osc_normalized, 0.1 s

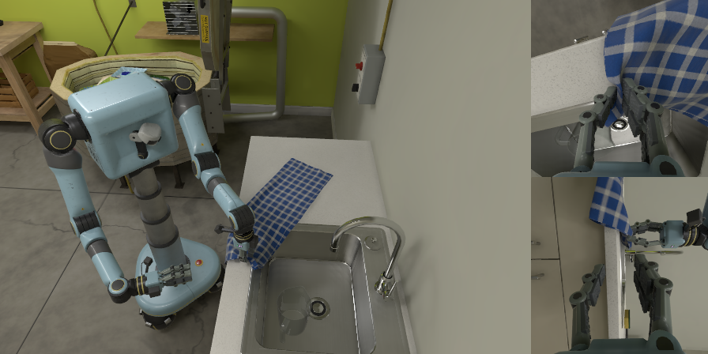R 531 -100 925, 38 92 -7, 4 6 100, 40. L 616 88 942, -3 3 -100, -46 89 4, 6. Camera 1243 -339 2031, -56 47 -68, 65 76 -1

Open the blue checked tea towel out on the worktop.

[0.000, 0.000, 0.000, 0.000, 0.000, 0.000, 0.23, 0.048, -0.014, 0.005, -0.052, -0.031, 0.013, 0.91]
